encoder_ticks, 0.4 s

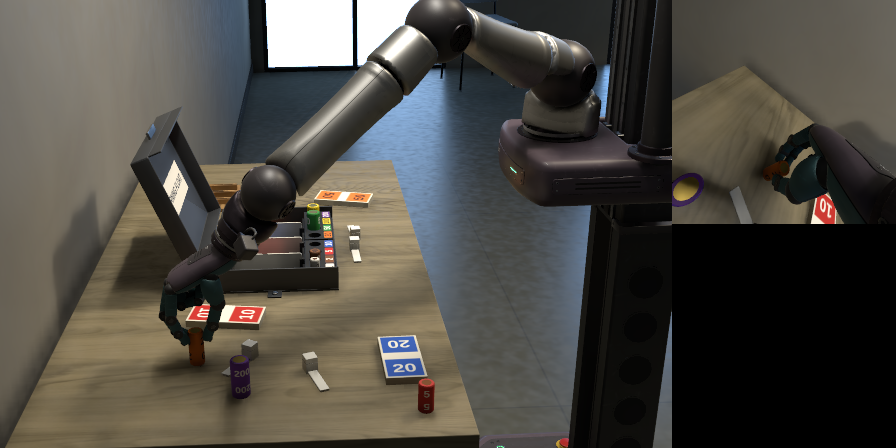R joints -40 70 -11 54 -27 29 60, 681 372 49, 0 0 -100, 100 -1 0, 15, tips 15 31 124, 23 61 125, 6 62 125, -9 40 61, -21 40 55. Torso joints 757. Base. Camera 529 1523 671, -4 -93 -37, -100 5 -1
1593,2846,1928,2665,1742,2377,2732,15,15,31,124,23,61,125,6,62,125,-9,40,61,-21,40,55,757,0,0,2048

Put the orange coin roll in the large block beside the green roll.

1595,2825,1931,2679,1744,2384,2723,1,16,39,122,23,58,124,6,59,124,-9,41,58,-21,40,52,757,0,0,2048
